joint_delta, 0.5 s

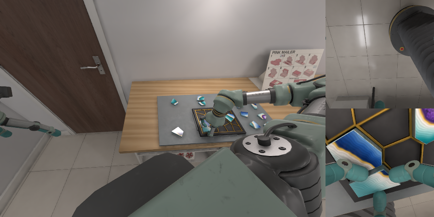R joints 50 94 -82 128 -130 74 6, 258 -455 31, 0 0 -100, -98 -21 0, 31, tips 0 -24 132, 19 10 131, -21 12 132. L joints 107 49 -81 120 -116 129 -62, 395 220 316, 0 0 -100, 0 -100 0, 142, tips 0 82 147, 71 -41 147, -71 -41 147. Torso joints 427. Base. Head -31 48. Camera 92 -42 610, 57 -34 -75, -51 -86 0

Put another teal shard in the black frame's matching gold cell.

R503503504502503506496507t500496500i504502500m497502500 B500500500 E501500
